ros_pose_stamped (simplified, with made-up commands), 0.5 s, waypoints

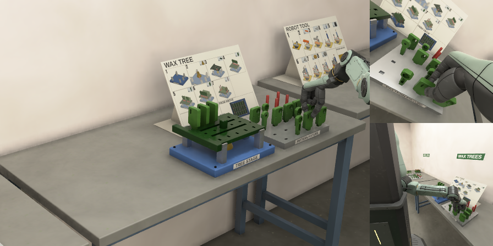R 32 -512 71, 6 -3 -100, 41 -91 5, 1, tips 20 42 148, 21 72 150, 8 52 88, -14 48 78. Base. Camera 1071 1332 863, -26 -89 -38, -96 28 2
pose: {position: {x: 0.0322, y: -0.5121, z: 0.0706}, orientation: {x: 0.977, y: 0.212, z: 0.025, w: 0.020}}
gripper: {position: 0.0011}
thumb: {thumb_x: 0.0196, thumb_y: 0.0420, thumb_z: 0.1484}
index: {index_x: 0.0213, index_y: 0.0720, index_z: 0.1496}
middle: {middle_x: 0.0083, middle_y: 0.0524, middle_z: 0.0879}
ring: {ring_x: -0.0135, ring_y: 0.0484, ring_z: 0.0783}
base: {forward: 0.0000, left: 0.0000, turn_left: 0.000}

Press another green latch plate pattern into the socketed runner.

pose: {position: {x: 0.0342, y: -0.5118, z: 0.1090}, orientation: {x: 0.981, y: 0.190, z: 0.025, w: 0.021}}
gripper: {position: 0.0000}
thumb: {thumb_x: 0.0204, thumb_y: 0.0515, thumb_z: 0.1460}
index: {index_x: 0.0222, index_y: 0.0636, index_z: 0.1471}
middle: {middle_x: 0.0084, middle_y: 0.0523, middle_z: 0.0799}
ring: {ring_x: -0.0135, ring_y: 0.0494, ring_z: 0.0715}
base: {forward: -0.0002, left: 0.0000, turn_left: 0.000}
